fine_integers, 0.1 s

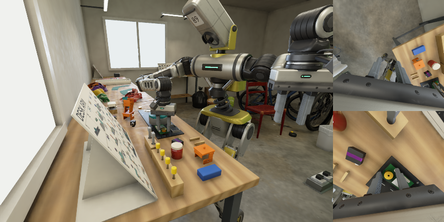R 384 -51 43, 0 1 -100, 60 -80 0, 36. L 328 391 209, 0 0 -100, 53 -85 0, 38. Base. Camera 796 471 352, -60 -73 -32, -77 64 -1
38418,-5060,4252,-29786,-9869,-100,3646,32834,39082,20939,-30167,-8685,60,3791,0,0,0

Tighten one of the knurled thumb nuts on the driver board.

38387,-5038,4237,-29205,-11473,-85,3449,32843,39083,20931,-30167,-8686,62,3791,4,-1,-4
